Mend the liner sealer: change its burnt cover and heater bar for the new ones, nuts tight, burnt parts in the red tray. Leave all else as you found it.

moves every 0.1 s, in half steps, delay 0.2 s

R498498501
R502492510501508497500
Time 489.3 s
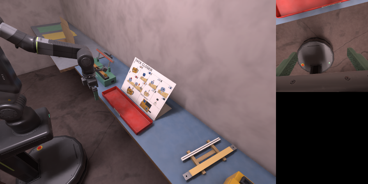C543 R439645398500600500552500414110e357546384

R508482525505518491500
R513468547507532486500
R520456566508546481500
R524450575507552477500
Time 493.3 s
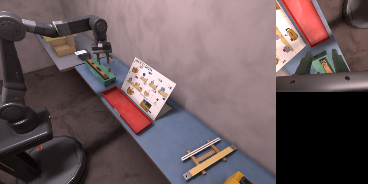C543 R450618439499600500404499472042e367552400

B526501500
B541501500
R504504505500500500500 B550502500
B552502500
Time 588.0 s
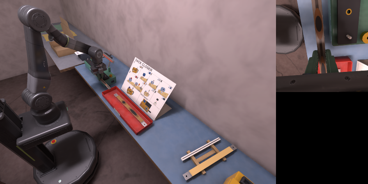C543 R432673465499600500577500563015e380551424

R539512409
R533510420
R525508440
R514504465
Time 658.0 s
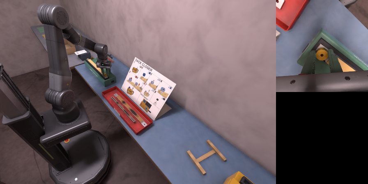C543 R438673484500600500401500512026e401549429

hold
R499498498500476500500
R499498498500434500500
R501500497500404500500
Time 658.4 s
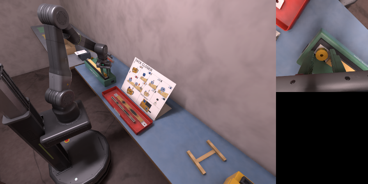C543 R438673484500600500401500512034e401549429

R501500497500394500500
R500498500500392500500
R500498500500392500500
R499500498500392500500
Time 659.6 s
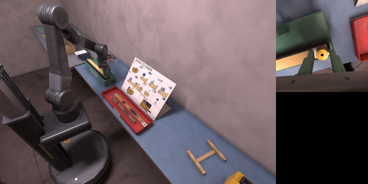C543 R438673484500600500553500415034e401549429

R500498500500392500500
R499498498500392500500
R499498498500392500500
R501500497500416500500
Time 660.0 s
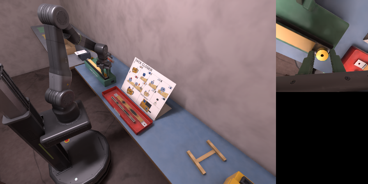C543 R438673484500600500598500480034e401549429

R501500497500460500500
hold
hold
R500498500500500500466
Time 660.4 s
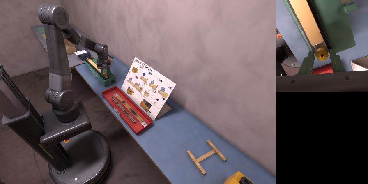C543 R438673484499600500593501538034e401549429

hold
hold
hold
hold
hold
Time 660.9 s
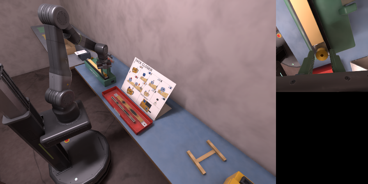C543 R438673484499600500593501538025e401549430

R499500498502524499500
R499500498502568499500
R499500498500596500500
R499500498500604500500
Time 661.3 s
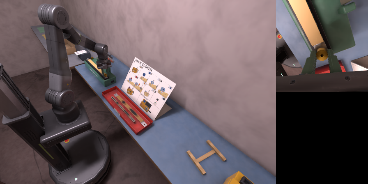C543 R438673484500600500595500531024e401549429

R499500498500606500500
R499500498500606500500
R499500498500606500500
R499500498500606500500
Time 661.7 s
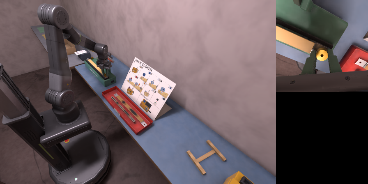C543 R438673484500600500590500457024e401549429

R499500498500606500500
R499500498500608500500
R499500498500608500500
R497500499500606500500
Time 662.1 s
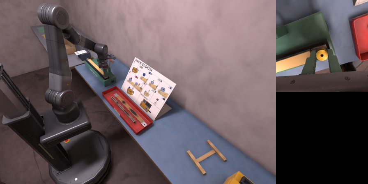C543 R438673484500600500533500405024e401549429

R497500499500608500500
R499500498501610502500
R499500498501586502500
R501500497500544500500
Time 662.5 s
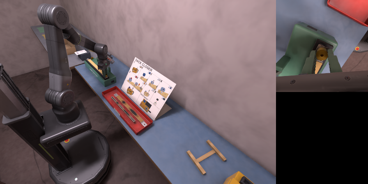C543 R438673484501600500456500410025e401549429

hold
hold
R499500498500500500510
hold
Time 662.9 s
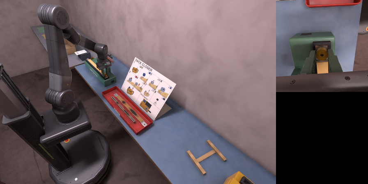C543 R438673484500600500425500434025e401549429

hold
hold
R500496500
R500476500500498500500
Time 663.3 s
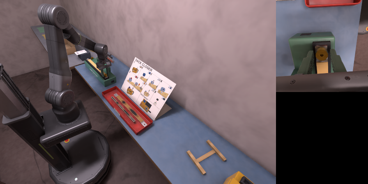C543 R438673484500600500425500434035e401549430

R495458504500490500500
R482452522500464500500
R467458542500434500500
R454472557500412500500
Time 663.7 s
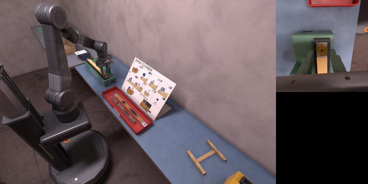C543 R437667485500600500430500429035e400548427

R449484562500402500500
R449494564501398502500
R449498564501396502500
R449502564500396500500
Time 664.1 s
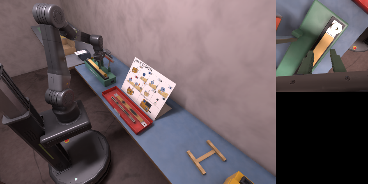C543 R428662498501600500489500401035e396548429

R449502564500398500500
R450504563501398502500
R450506563501398502500
R453506564501398502500
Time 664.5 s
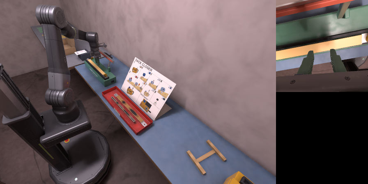C543 R416662512500600499562499422035e393552438

R454504566500398500500
R455504568502396499500
R456504567501396502500
R459504568501398502500
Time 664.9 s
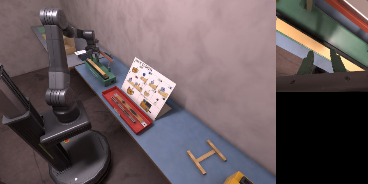C543 R406663527500600499599500488035e389557448

R460506570501398502500
R464506573502398499500
R466506574502398499500
R469504574500398500500
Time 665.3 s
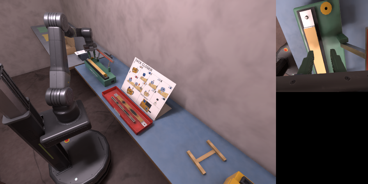C543 R397665543500600499579501561035e385564459

R472504573501402502500
R479504559501422502500
R488502539502446499500
R493500519502470499500
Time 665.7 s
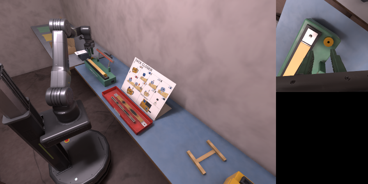C543 R391666560500600499517501598035e382575472

R498498505
hold
hold
hold
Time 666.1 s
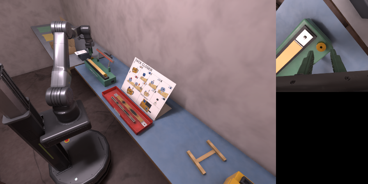C543 R389667564500600500498500600035e381580476

hold
R500498496
hold
hold
R501498497
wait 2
R498512496
R498526496
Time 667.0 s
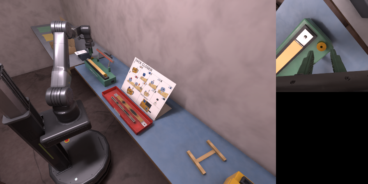C543 R389667563500600500499500600035e381579475

R500538496
R500542496
R500536496
R499524498
